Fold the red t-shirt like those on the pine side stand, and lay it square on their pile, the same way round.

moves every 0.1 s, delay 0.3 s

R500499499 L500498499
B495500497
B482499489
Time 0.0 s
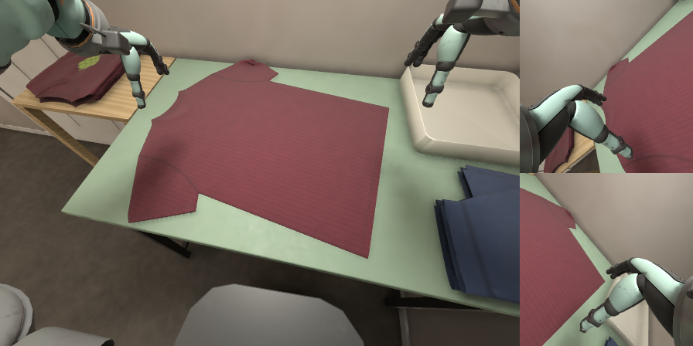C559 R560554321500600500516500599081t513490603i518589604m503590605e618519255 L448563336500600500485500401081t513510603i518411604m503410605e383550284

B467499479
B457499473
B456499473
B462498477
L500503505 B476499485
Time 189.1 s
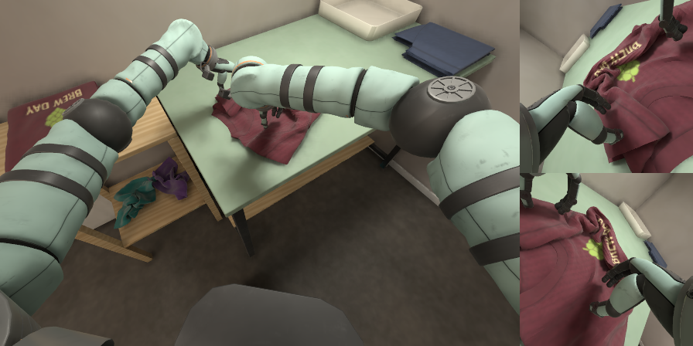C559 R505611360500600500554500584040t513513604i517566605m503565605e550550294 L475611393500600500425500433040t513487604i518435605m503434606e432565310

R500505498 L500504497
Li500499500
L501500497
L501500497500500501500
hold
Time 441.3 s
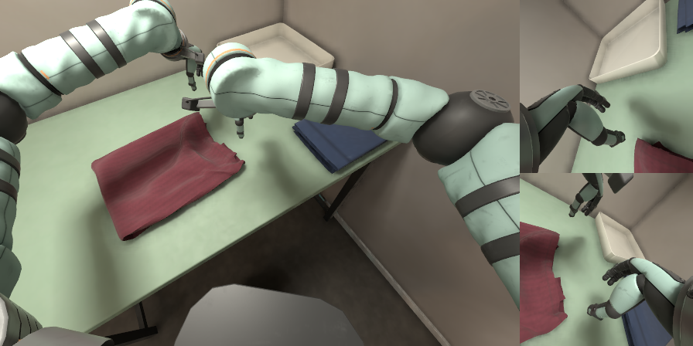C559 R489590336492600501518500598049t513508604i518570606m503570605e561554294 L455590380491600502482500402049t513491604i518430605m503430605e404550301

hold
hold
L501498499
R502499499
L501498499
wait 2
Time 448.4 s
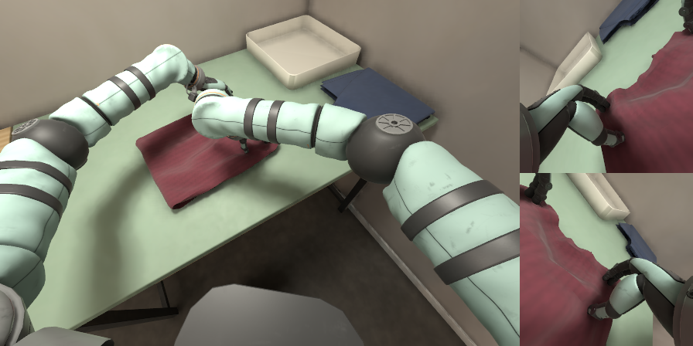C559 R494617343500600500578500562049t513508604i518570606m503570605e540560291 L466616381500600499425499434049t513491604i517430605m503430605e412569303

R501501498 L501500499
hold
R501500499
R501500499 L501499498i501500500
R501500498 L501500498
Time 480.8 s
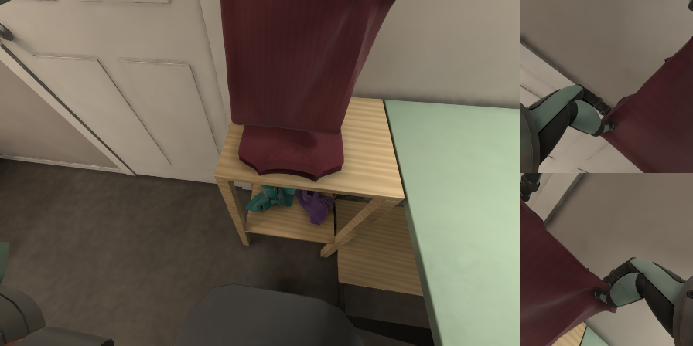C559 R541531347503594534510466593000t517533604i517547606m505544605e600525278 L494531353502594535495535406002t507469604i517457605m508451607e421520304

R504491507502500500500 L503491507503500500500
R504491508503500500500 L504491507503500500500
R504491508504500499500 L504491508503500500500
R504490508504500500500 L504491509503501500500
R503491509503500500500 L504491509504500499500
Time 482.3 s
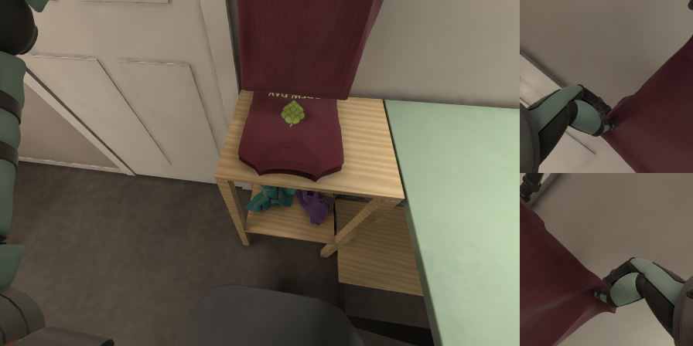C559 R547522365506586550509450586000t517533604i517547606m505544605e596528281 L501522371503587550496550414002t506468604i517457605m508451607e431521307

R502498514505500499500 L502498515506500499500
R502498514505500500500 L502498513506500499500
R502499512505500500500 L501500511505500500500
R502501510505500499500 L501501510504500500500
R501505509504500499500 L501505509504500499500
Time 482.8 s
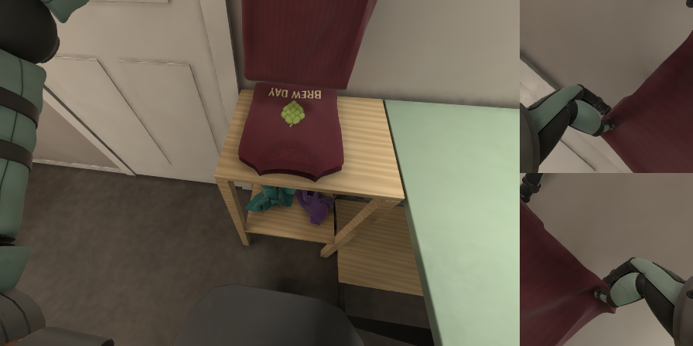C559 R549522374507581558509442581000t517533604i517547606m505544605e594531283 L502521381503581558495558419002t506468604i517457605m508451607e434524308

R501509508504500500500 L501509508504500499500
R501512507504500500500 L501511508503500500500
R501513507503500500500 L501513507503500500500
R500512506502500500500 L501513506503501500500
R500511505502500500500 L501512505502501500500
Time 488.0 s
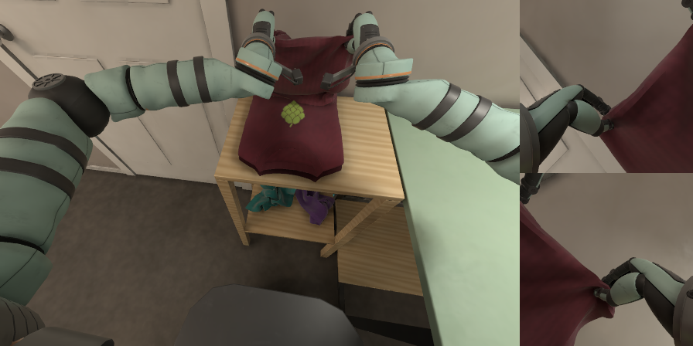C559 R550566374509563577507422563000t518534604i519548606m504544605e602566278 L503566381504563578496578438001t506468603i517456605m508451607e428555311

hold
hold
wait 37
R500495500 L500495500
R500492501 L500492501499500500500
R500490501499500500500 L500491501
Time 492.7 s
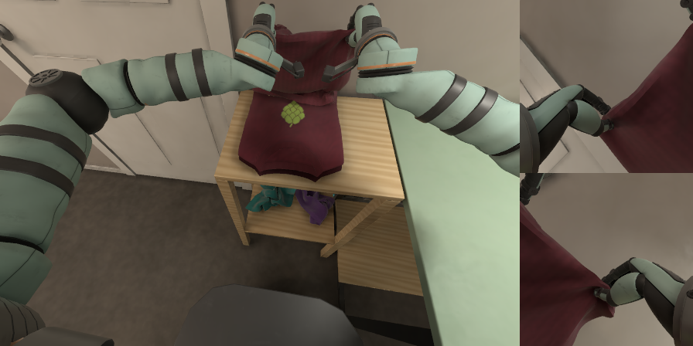C559 R550563375509564576507423564000t518534604i519548606m504544605e602563279 L503563382504564577496577436001t506468603i517456605m508451607e428553311

R500486501498500500500 L500486501498500500500
R500485500498500500500 L500486500498500500500
R500485499498500501500 L500485500498501500500e502488500
R500485499497500501500 L499485500497501500500
R500484499497500500500 L499484499497500500500
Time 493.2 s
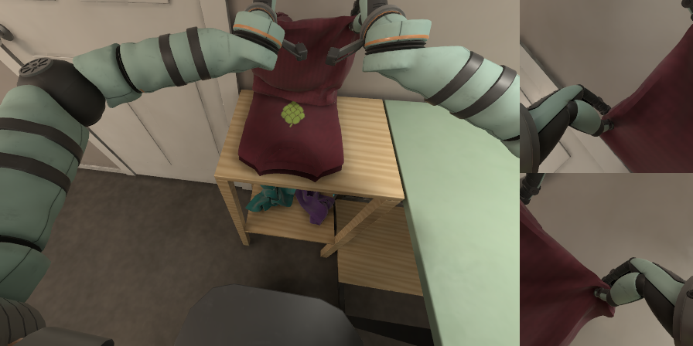C559 R550557377508567574507426567000t518534604i519548606m504544605e601558280 L503557383504568574496574433001t506468603i517457605m508451607e429549311

R500484499497500500500 L499484498497500500500
R499482498497500500500 L500482498497500500500
R499481497497500500500 L499481498497500500500
R499480496497500501500 L499481496496500501500
R499479496496500501500e496484503 L499479496496500501500
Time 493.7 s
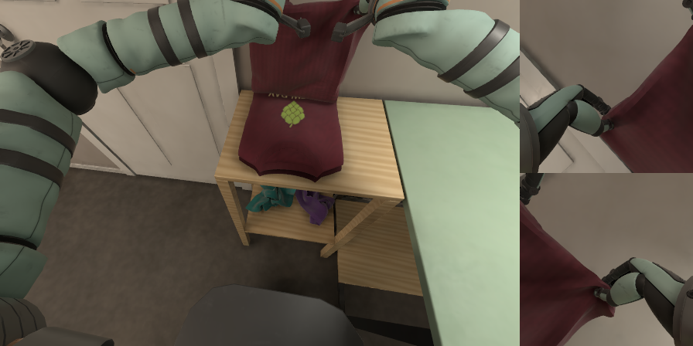C559 R550550377508571570508430571000t518534604i519548606m504544605e600553281 L503550384504572570496570429001t506468603i517457605m508451607e430544311

R499481495496500500500 L499480495496500500500
R499482495496500500500 L499482495496500500500e504487499
R499483495496500500500 L499484495496500500500
R499486494496500500500 L499486494496500500500
R499490493496501501500 L499489493496500500500
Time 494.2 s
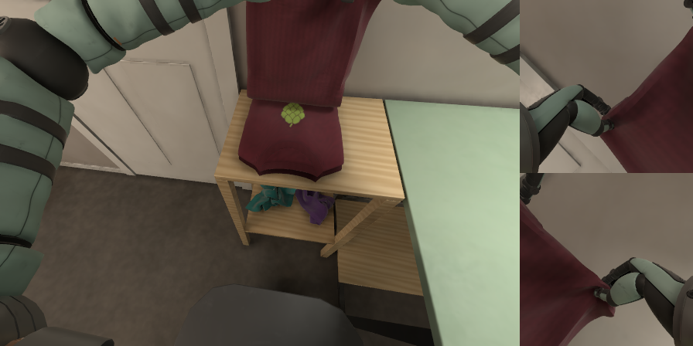C559 R550540375507576564508435576000t518534604i519548606m504544605e599545282 L503540382504577564495564423001t506468603i517457605m508451607e431537311

R498492493496500501500 L499493493496500501500
R498494492496500500500 L498494492496500501500
R499495491496500500500 L498494490496500500500
R498495489496500501500 L498495489496500500500
R498495487496500501500 L498496488496500500500
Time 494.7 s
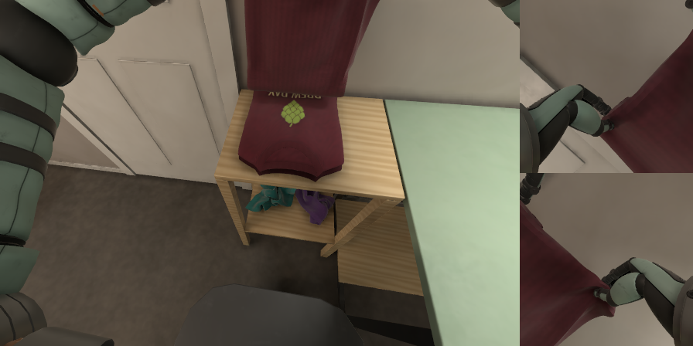C559 R549534373506581558509442581000t518534604i519548606m504544605e597540283 L503534380503582558495558419001t506468603i517457605m508451607e432532310

R498496487496500500500 L498496487496500500500
R498496487496500500500 L498496486496500500500
R498497486497500500500 L497496486497500500500
R498497486497500500500 L497496486497500501500
R498497486496500500500 L498497486496500501500
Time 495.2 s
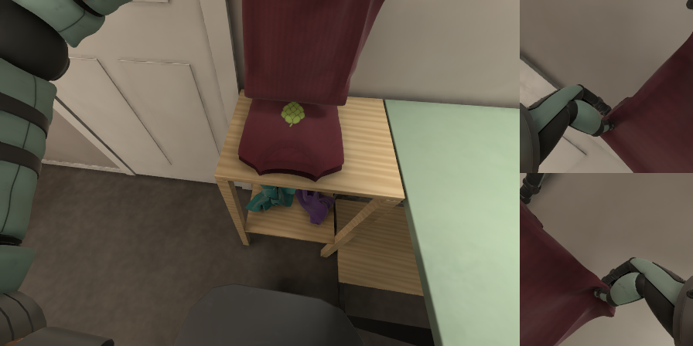C559 R548532367506585552509448585000t518534604i519548606m504544605e598537282 L502532374503586551495551414001t506468603i517457605m508451607e431530309

R498497486497500501500 L498497486497500500500
R498497487497500501500 L498498487497500500500
R498497488497500500500 L498498488497500500500
R497498488498500500500 L498498488497500500500
R498498490498500500500 L498498489
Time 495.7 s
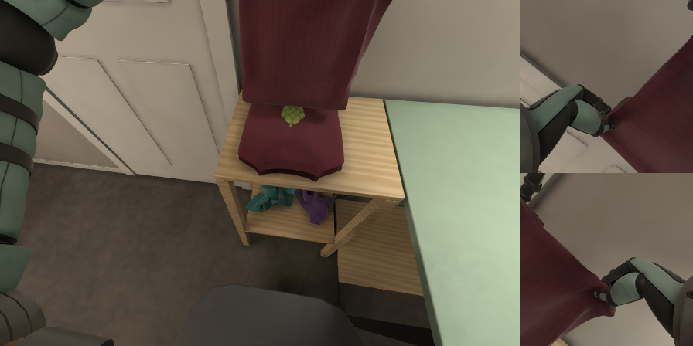C559 R548532360505588546510453588000t518534604i519548606m504543604e599535280 L501532367503589546495546411001t506468603i517457605m508451607e429528308

R499498494
hold
hold
hold
R499498498 L499498498
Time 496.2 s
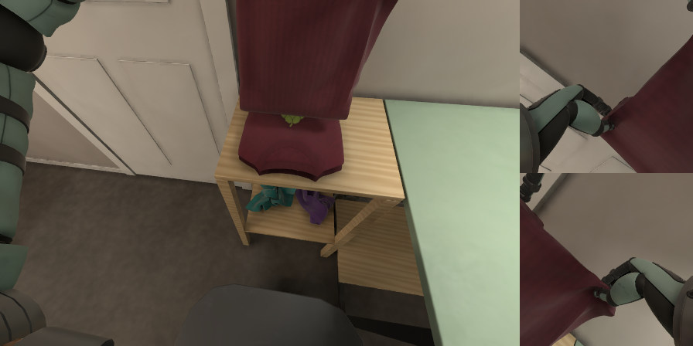C559 R547532355505590543510457590000t518534604i519548606m504543604e600533280 L500532362503590543495543410001t506468603i517457605m508451607e428527308

hold
hold
hold
hold
hold
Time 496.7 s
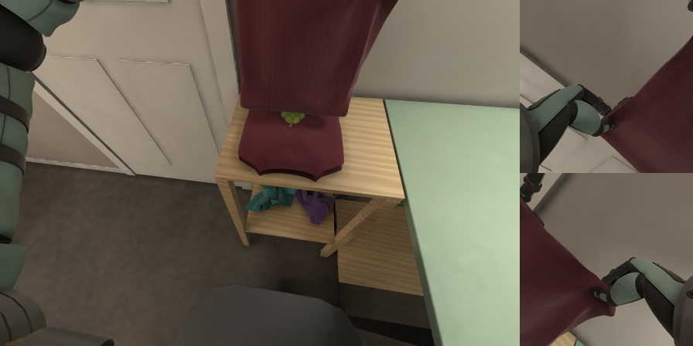C559 R547532355505590543510457590000t518534604i519548606m504543604e600533279 L500532362503590542495543410001t506468603i517457605m508451607e428526308

hold
hold
hold
hold
hold
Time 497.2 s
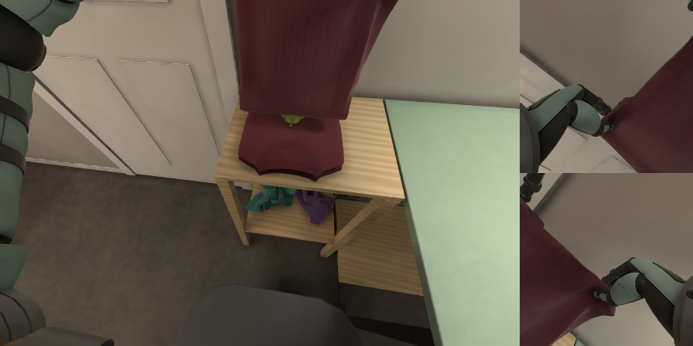C559 R547532355505590543510457590000t518534604i519548606m504543604e600533279 L500532362503590542495543410001t506468603i517457605m508451607e428526308

hold
hold
hold
hold
hold
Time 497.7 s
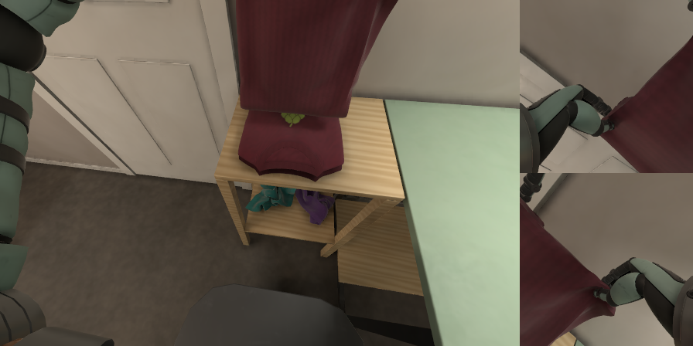C559 R547532355505590543510457590000t518534604i519548606m504543604e600533279 L500532362503590542495543410001t506468603i517457605m508451607e428526308

R506502530507500500500e493511507 L506503530507500500500
R512507563514500499500e486521513 L512508562514500500500
R514515575518500498500e481525516 L514515574518500499500e526522508
R513517571520500498500e479524515 L513516570520500499500e527520506
R508510544516500498500 L507509544517500500500e519515503
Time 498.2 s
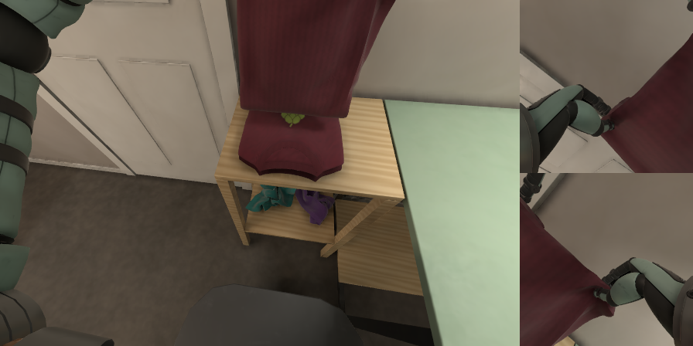C558 R548532361505588547510453588000t518534604i519548606m504543604e599535281 L501532368503589546495546412001t506468603i517457605m508451607e430529310

R503507515511500499500 L502506516512501500500
R500523500508500499500 L499523500508501499500
R498546494507500499500 L498546494506500499500
R497556486506500500500 L497556486506500499500e487537501
R495555475506500499500 L496556474507500500500e481537498
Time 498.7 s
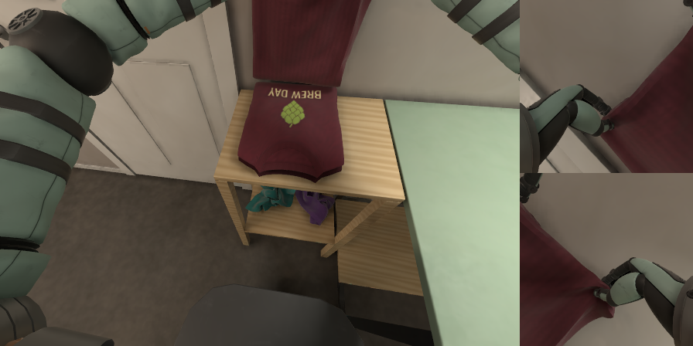C559 R553539389508574567508432573000t518534604i519548606m504544605e592545285 L506539396503574568496568426001t506468603i517457605m508451607e440537310

R493548462507500499500 L493548461507500500500e479537496
R491540454507500499500 L492540454507500499500e479537493
R493530458506500499500 L492530458506500499500e485531492
R495520468505500500500 L494521468504500500500e491522493
R497510483 L497511483502500501500
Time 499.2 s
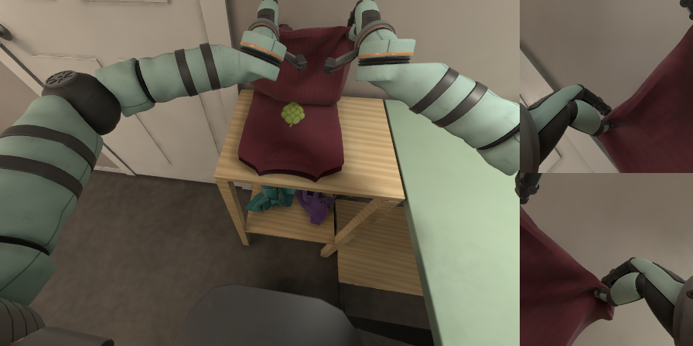C559 R551567379509564577507423563000t518534604i519548606m504544605e599567279 L504567386504564577496577437001t506468603i517457605m508451607e431556310

hold
R500500500
hold
hold
hold
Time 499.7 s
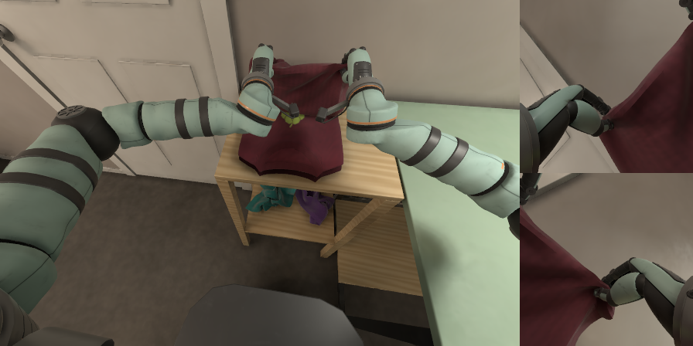C559 R549577367509558581507419558000t518534604i519548606m504544605e603579272 L502577374504558581496581442001t506467603i517457605m508451607e426567309

hold
hold
hold
hold
hold
hold
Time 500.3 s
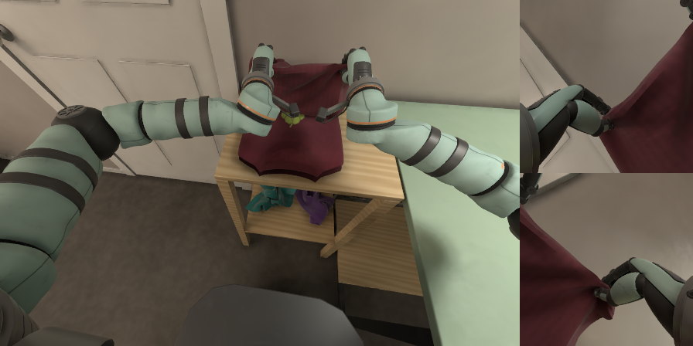C559 R549577367509558581507419558000t518534604i519548606m504544605e603579272 L502577374504558581496581442001t506467603i517457605m508451607e426567308

hold
R499498499e503487505
Re506472508
Re505466509
Re503465509
Re500466509
Re498469507
hold
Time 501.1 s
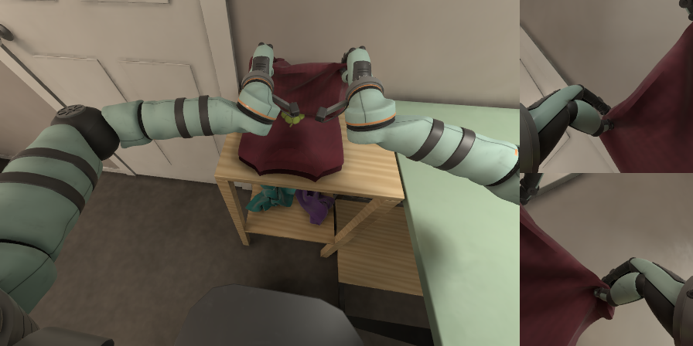C559 R549577367509558581507418557000t518534604i519548606m504544605e605569275 L502577373504558581496581442001t506467603i517457605m508451607e426567308

hold
hold
hold
R499500495501500499500 L499500495501500499500
R498501491e501502500 L499502491
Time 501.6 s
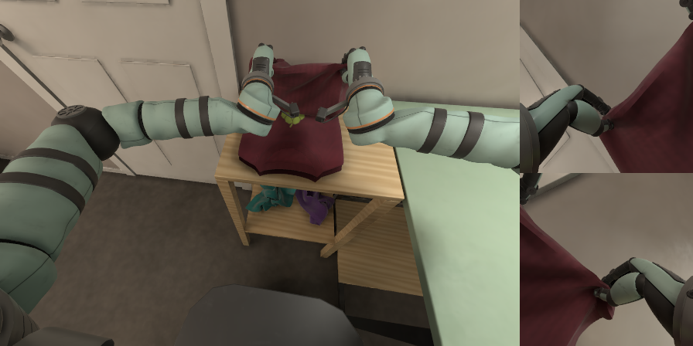C559 R549577367509558581507419558000t518534604i519548606m504544605e605557277 L502577374504558581496581442001t506467603i517457605m508451607e426567309

R498502489502500500500e501503499 L499503489502500500500
R498503488502500500500e502505498 L498503488
R498504486502500500500 L498504487502500500500
R498506485502500499500 L498506486503500500500
R497506485502500499500 L497506485
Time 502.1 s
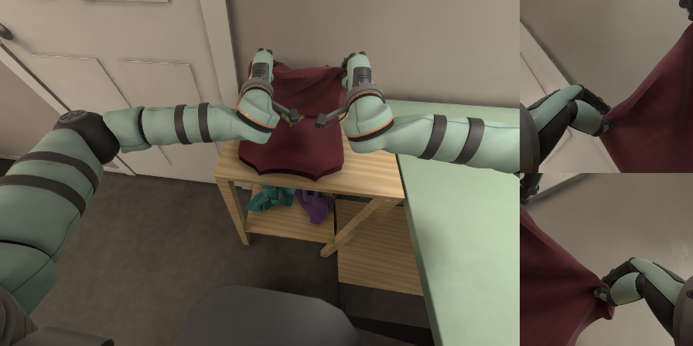C559 R548578363509556582506417556000t518534604i519548606m504544605e606558276 L502578370505557582497582443001t506467603i517457605m508451607e425569308

R497507485502500500500 L497507485502500499500e497507496
R497507485503500500500 L497507485503500499500
R497508485 L498508485503500500500
R497508485502500500500 L498508485502500500500
R497508486503500500500 L497508486502500500500
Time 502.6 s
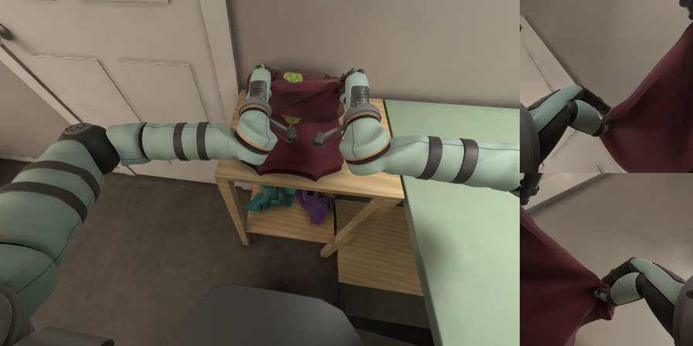C559 R547583356509553584506415553000t518534604i519548606m504544605e608563274 L500583363505553585497585447001t506467603i517457605m508451607e423574306

R498509487503500499500e499508498 L497509487503500500500
R497508487502500499500 L497508487
R497508488502500500500 L497507488502500500500
R498507489502500500500 L498507489502500500500
R498506491502500500500 L498506491502500500500e499504499
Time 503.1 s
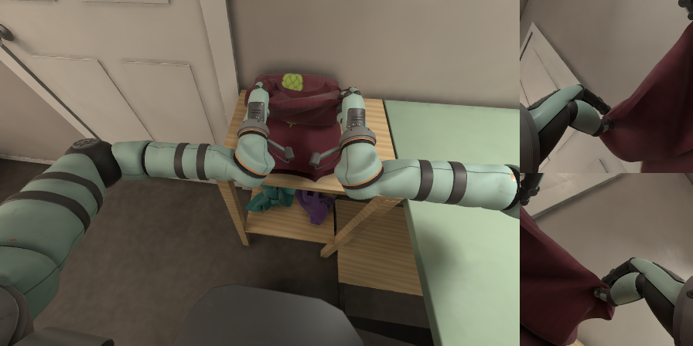C559 R546588348510549586505413549000t518534604i519548606m504544605e608569272 L499588355505549587498587451001t506467603i517457605m508451607e422581303

R498504493 L498505493
R499502495 L499502496501500500500
hold
hold
hold
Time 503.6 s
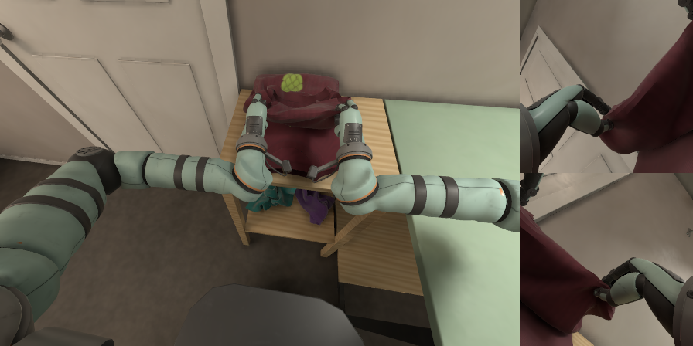C559 R545592344510547588505412547000t518534604i519548606m504544605e608573270 L498592351505547588498588453001t506467603i517457605m508451607e421584301

hold
hold
R500499500 L500499499
hold
hold
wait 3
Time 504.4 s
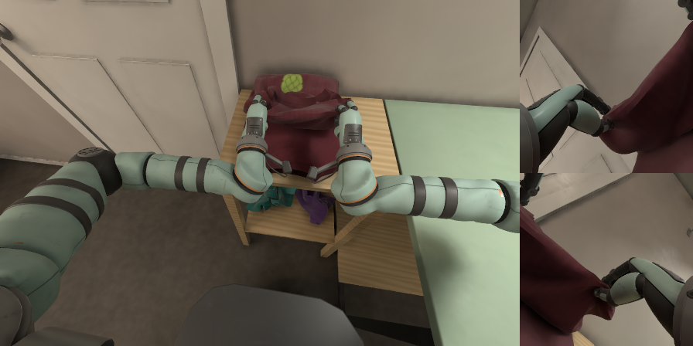C559 R545592344510547588505412547000t518534604i519548606m504544605e608574270 L498592351505547588498588453001t506467603i517457605m508451607e421585301

hold
R499500497501500500500 L499500497
R498502494502500500500 L498502494502500500500
R498503492503500499500 L498504492
R498504491503500499500e498504499 L498504491502501500500
R498505491502500500500 L498504490503501500500
R498505490503500500500 L498505490503500500500
R498506490503500500500 L498506490503500500500
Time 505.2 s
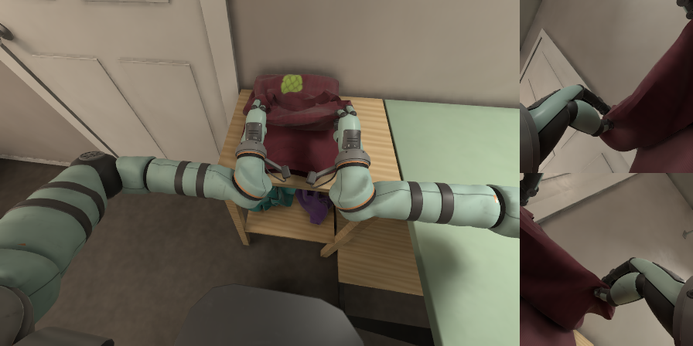C559 R544594341510544589504410544000t518534604i519548606m504544605e608576269 L498594348505545589498589455001t506467603i517457605m508451607e420586300

R498506490503500500500 L498505490503500500500
R498505490503500499500 L498505490503500500500
R498504491503500499500 L498504491
R498503492 L497503492502500500500
R498503494502500500500 L498503494
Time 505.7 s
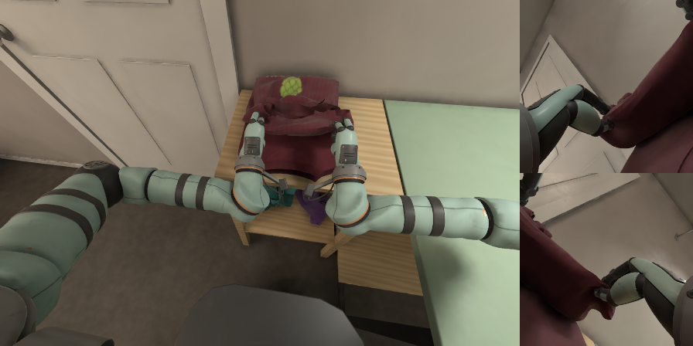C559 R543598337510540591504408540000t518534604i519548606m504544605e607580268 L497598343505540591497592460001t506467603i517457605m508451607e420590297

R499501496 L499501496501500499500
hold
hold
R499498499
hold
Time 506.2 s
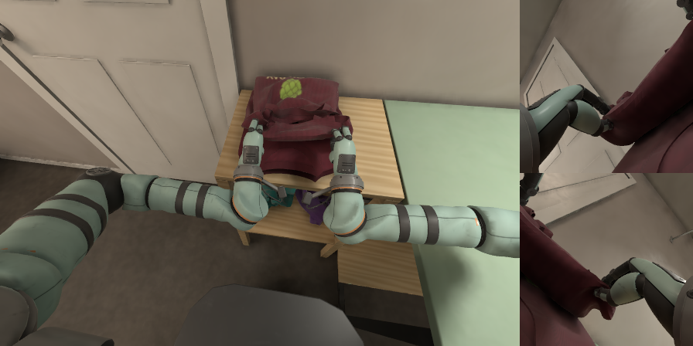C559 R543600334510537592504407537000t518534604i519548606m504544605e607584266 L496600341506538592498593462001t506467603i517457605m508451607e419593295

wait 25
R500503500506501500500t499526486i497477489m500492495 L500502500507500500500t510473487i499517491m496514492e504499502
R500506500512501499500t497512494i498489495m500501498 L500506501513500500500t508487495i500505497m496506496
R500504500509500499500t495493500i499505499m500512501 L500504500510500500500t508506501i500490500m497495498
R500500499t495485501i500511499m501515501e498500503 L500500498t508514501i500485500m499490498
R499498494499500500500t496483501i500512499m500514501 L499498494499500500500t507515501i500485500m499489499
R498497490498500500500m500508500 L498497491498500500500t503512501m500493500
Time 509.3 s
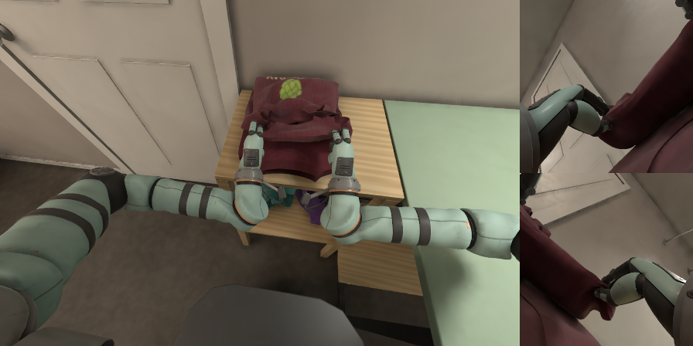C559 R543601334511528595503404528000t517534604i518549607m503544604e605587266 L496601341505528596498596472001t505467603i517456605m504450607e420594295

R498496487497500500500t499496500i500503500m500502500 L497496487497500500500t501504500i500497500m500498500
R498496485496500501500 L497496485496500501500
R497495484495500501500t500501500i500499500 L498495484495500501500t499499500
R497493484493500500500 L498494484494500500500e497501498
R497491484492500501500 L497492484492500500500e497500499
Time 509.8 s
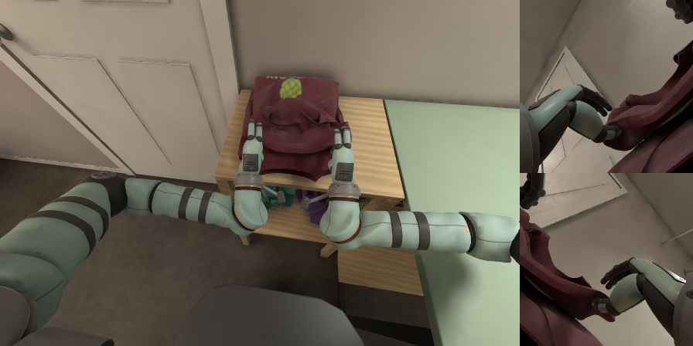C559 R542601331511529595503404529030t512518604i518561605m503561605e606587265 L495601338505529596498596472030t513482604i518439605m504440605e419595294

R498489485492500501500 L498489485491500501500
R498486486491500501500e504495500 L498486486491500501500
R498485487490500501500e503494501 L498484486490500500500
R498483489489500501500e502496500 L498483488489500500500
R498481491489500501500e500497501 L498482491489500501500
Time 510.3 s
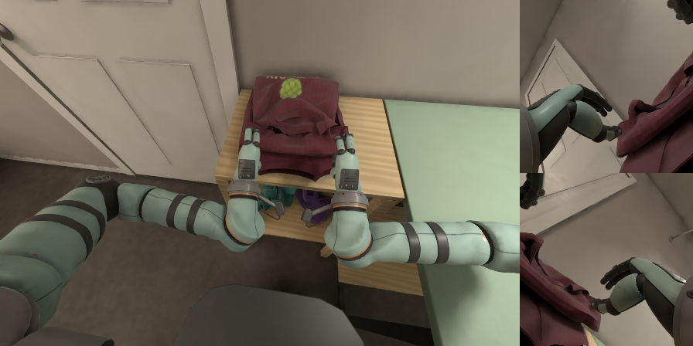C559 R541597322510542590505409542028t512519604i518560605m503560605e608587262 L494598329505542591497591459029t513482604i518440605m504440605e417596292

R497481493489500501500e497505499 L499481493489500501500
R498482495490500501500e489534482 L499482495490499501500
R501488497494501501500e489537479 L499488497494499500500
Re495515490 L500495498499500500500
R500498499501500500500
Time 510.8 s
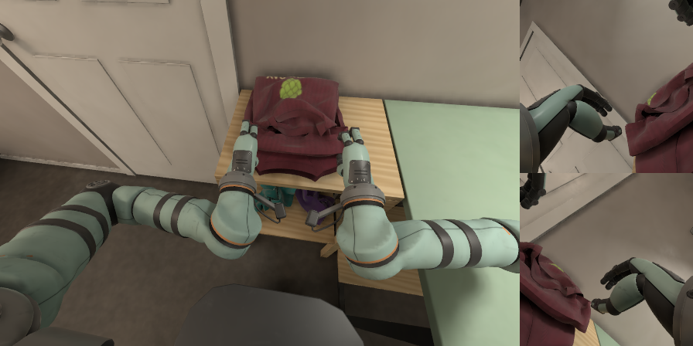C559 R540589317509561579507420560028t512519604i518560605m503560605e609586262 L493589323505560580496580440029t513482604i518440605m503440605e419599291

R499499500
hold
hold
hold
hold
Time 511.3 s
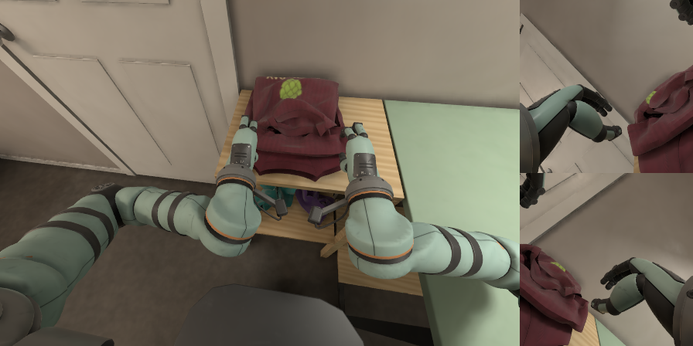C559 R540587316509565576508424564028t512519604i518560605m503560605e606596257 L493587323504564577495577436029t513482604i518440605m503440605e421600291

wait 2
L500498500
R500498502 L500498502 B498500500
R501498505 L500499505 B495500500
R501498506 L501498506 B492500500
R501498507 L501498507 B490500500
R501498509 L501499509 B488500500
R501498511 L502498512 B487500500
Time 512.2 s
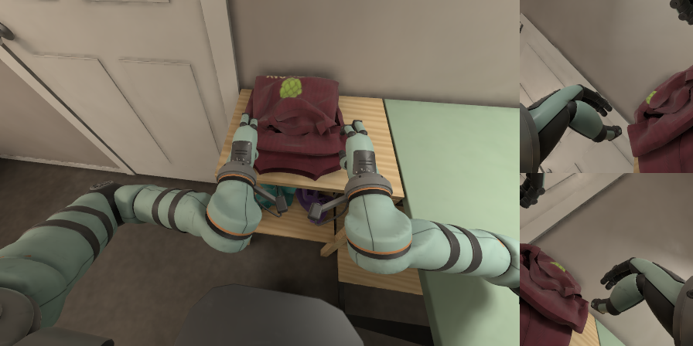C559 R540587318509565576508424564028t512519604i518560605m503560605e606595257 L493587325504564577495577436029t513482604i518440605m503440605e421599291

R502499513 L502498513 B486500500
R502499514 L502499513 B485500500
R502498513e503490507 L502499513e498489508 B485500500
R502498512 L501498512e498488508 B486500500
R501499511 L501498512e499491506 B488500500
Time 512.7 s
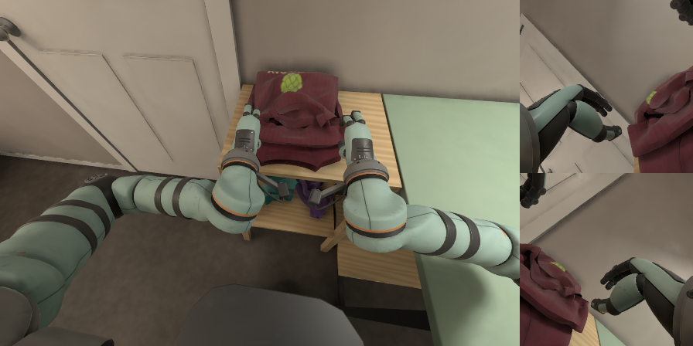C559 R541587325509565576508424564028t512519604i518560605m503560605e607593260 L495587332504564577495577436029t513482604i518440605m503440605e420596294

R501498510 L501498510e500493505 B489500500
R501499509 L501499509e500494504 B490500500
R501498506 L501498506e500495503 B492500500
R500498503 L500498503e500496502 B495500500
L500499501e500497501
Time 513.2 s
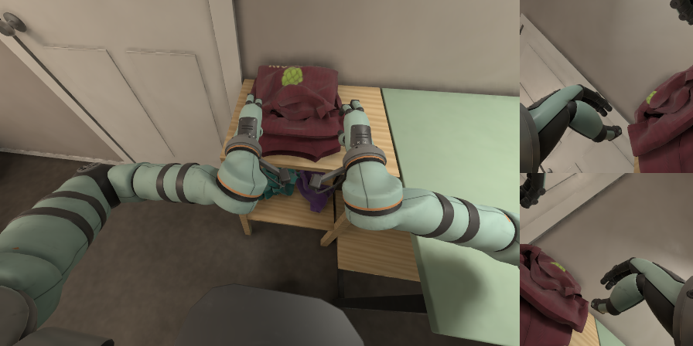C559 R542587332509565576508424564028t512519604i518560605m503560605e608588262 L496587338504564577496577436029t513482604i518440605m503440605e420591297

R500499501
hold
hold
hold
Re501496502
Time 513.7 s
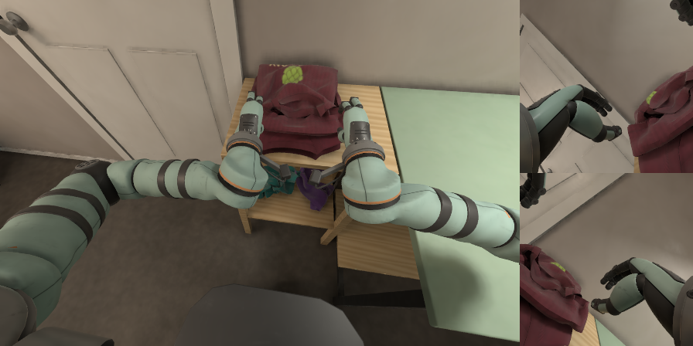C559 R543587334509565576508424564028t512519604i518560605m503560605e608587262 L496587340504564577495577436029t513482604i518440605m503440605e419589298

Re504484508
Re506473513
Re505469514
Re503472512
hold
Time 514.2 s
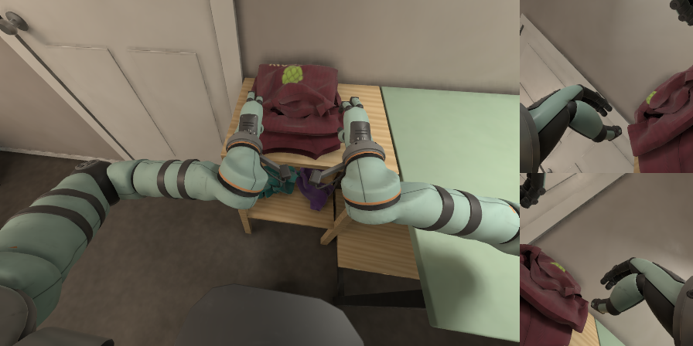C559 R542587333509564576508423564028t512519604i518560605m503560605e609584264 L496587340504564577495577436029t513482604i518440605m503440605e419590298

hold
hold
hold
R502496502497501500500t500495500i500505500m500505500 L497496503497500500500t500505500i500495500m500495500
R504493505494502501500t500490500i500510500m500511500 L495493507494501500500t500511500i500489500m500489500
R505491506492502501500t500485500i500515500m500515500e501487504 L494491508492501500500t500515500i500485500m500485500
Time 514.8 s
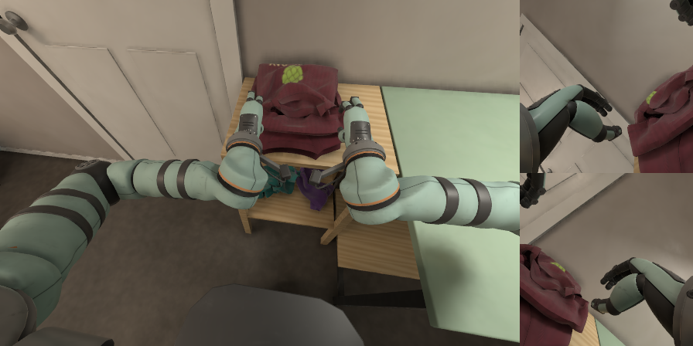C559 R543587333509564576508424564028t512519604i518560605m503560605e610574268 L496587340504564577495577436029t513482604i518440605m503440605e419590297

R506490507492503501500t500482500i500517500m500517500e501485505 L492490508491501500500t500518500i500483500m500483500
R507490508491503501500t501484500i500518500m500518500 L492490510490501501500t500516500i500482500m500482500
R507491508489503501500t501485499m500515500 L493490511489501501500t500515499i500486499m500485500
R507491508488503502500i500507499 L493491510489501501500
R506492508488502502500t500495499i500503499 L495492510488501501500e498486506
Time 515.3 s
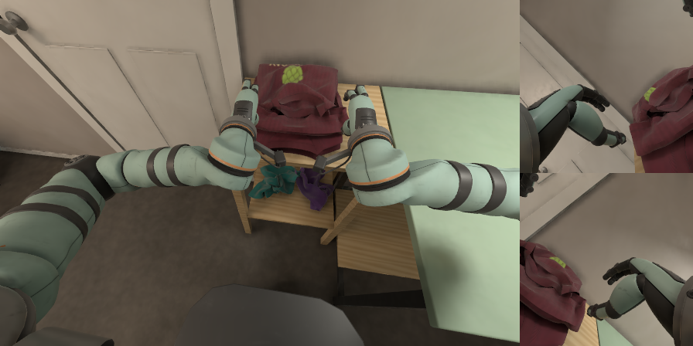C559 R545584336510573568511431572058t512505605i518575606m503575606e610570270 L493584343505572569494569428058t512496605i518425605m503425605e417586299

R504494508488501502500 L497494509487500501500e502486507
R503496507488500503500 L499496508487500501500
R502497507487500503500 L500497508487500501500
R501498507486500502500 L501497507487500501500
R501498507486500502500 L501498507486500501500
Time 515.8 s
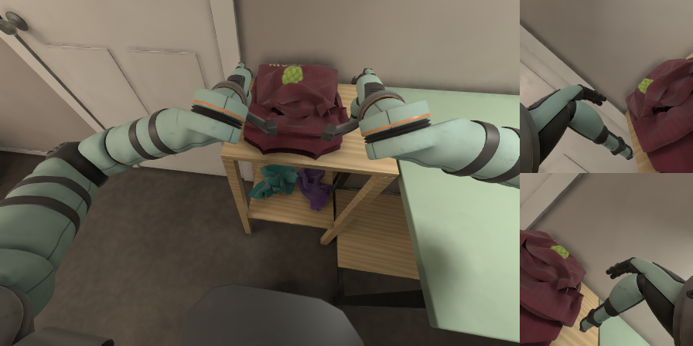C559 R549581341510586549517450585081t513490603i518588604m503589606e610563272 L490581349504586550492550414081t512510603i518411604m503410606e416579301

R501498507487500503500 L500498507486500501500
R501498506487500503500 L501498506487500501500
R500499506487500503500 L501498506487500501500
R500500505487500503500 L501500505487500501500
R501500505488500502500 L500501505488500501500
